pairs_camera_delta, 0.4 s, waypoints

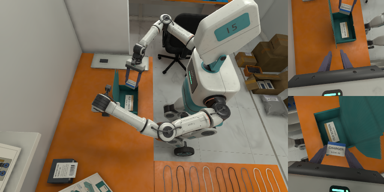R -91 -94 1161, -23 79 57, -90 -40 20, 74. L -189 87 902, -5 23 97, 100 3 4, 36. Base. Camera 1793, 5 -54 -84

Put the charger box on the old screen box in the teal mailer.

R: position x=+3 y=+76 z=-50 rotation rx=+1.2 ry=-12.2 rz=-18.9 grip=-2 | L: position x=+0 y=+0 z=+0 | base forward=+0 left=+0 turn_left=+0.0
